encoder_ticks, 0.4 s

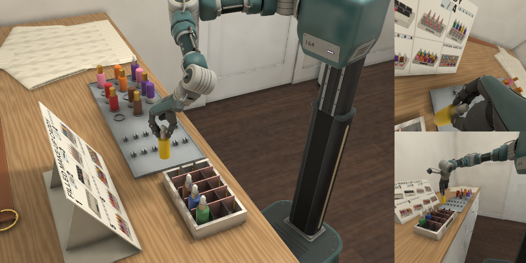R joints 85 33 -101 95 54 -98 124, 580 -152 170, -1 0 -100, 50 -87 -1, 13, tips 15 33 124, 24 61 125, 5 61 125, -10 42 56, -22 42 51. Torso joints 820. Base. Camera 1141 661 913, -52 -61 -60, -77 64 2
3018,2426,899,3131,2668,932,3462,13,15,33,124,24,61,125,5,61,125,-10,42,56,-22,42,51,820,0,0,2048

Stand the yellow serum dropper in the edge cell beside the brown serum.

3009,2264,905,3023,2697,903,3505,0,16,48,119,23,55,123,6,55,122,-10,42,56,-21,41,52,819,0,0,2048
